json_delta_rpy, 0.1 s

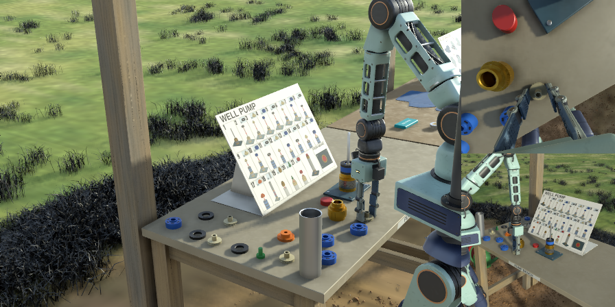R 346 19 823, 0 0 -100, 5 -100 0, 41. Base. Camera -872 1195 1656, 81 -46 -35, -51 -86 -4

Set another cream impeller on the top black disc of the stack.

{"arm": {"position": {"x": 3.7, "y": -1.6, "z": 10.0}, "grip": 0.23}}
